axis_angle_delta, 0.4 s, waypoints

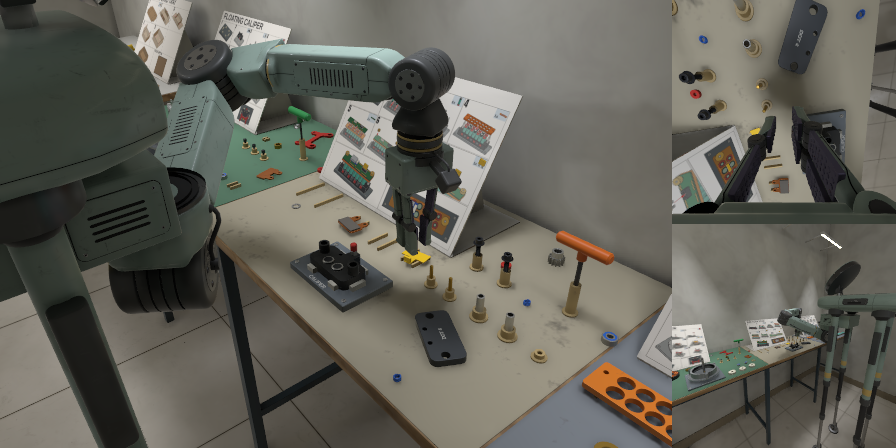R 587 -66 112, 0 1 -100, -98 18 1, 20. Base. Camera 87 -585 572, 48 71 -52, 81 -59 -5

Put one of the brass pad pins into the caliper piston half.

position: 3.2 -5.0 -2.4; rotation: -0.47 -0.56 0.68 0.7
base: 0.0 0.1 0.0
